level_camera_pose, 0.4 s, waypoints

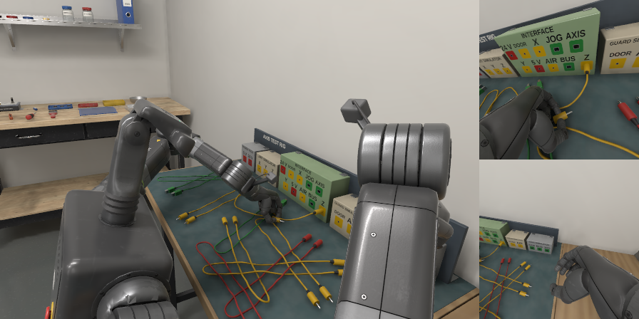R 222 260 399, -14 88 46, 95 0 30, 25, tips 15 27 124, 21 66 125, 4 67 125, -12 68 122, -28 69 109. L 130 532 853, 31 93 -20, -54 0 -84, 3, tips 19 -32 107, 19 -55 110, 7 -45 62, -10 -42 56, -22 -42 51. Base. Camera 531, 1 35 94, 100 -2 0
R556565350486588546595500530025t500500500i500500500m500500500r500500500l500500500 L532633463531593480446500416003t500500500i500500500m500500500r500500500l500500500 B500500500

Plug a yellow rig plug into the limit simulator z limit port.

Rm500499500 L529617473535593487466500406000t500486491i504518487l501501501
